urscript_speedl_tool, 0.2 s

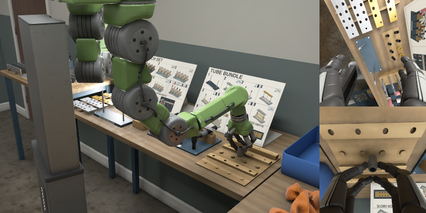R 336 620 1172, 25 94 24, -71 0 70, 18, tips 19 -17 146, 18 17 146, -18 7 143, -18 -6 143. L -257 460 1661, 0 100 0, 92 0 40, 126, tips 18 74 147, 18 -74 147, -18 -74 147, -18 74 147. Base. Camera 1529, 0 35 93, 100 0 0

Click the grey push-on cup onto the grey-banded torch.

speedl(in_tool([-0.039, -0.002, -0.112, 0.00, 0.00, 0.00]), a=5) # right
rq_move(247) # right
set_thumb([0.000, 0.000, 0.000]) # right
set_index([0.000, 0.000, 0.000]) # right
set_middle([0.000, 0.000, 0.000]) # right
set_ring([0.000, 0.000, 0.000]) # right
speedl(in_tool([0.000, 0.000, 0.000, 0.00, 0.00, 0.00]), a=5) # left
rq_move(0) # left
set_thumb([0.000, 0.000, 0.000]) # left
set_index([0.000, 0.000, 0.000]) # left
set_middle([0.000, 0.000, 0.000]) # left
set_ring([0.000, 0.000, 0.000]) # left
set_base([0.000, 0.000, 0.00])
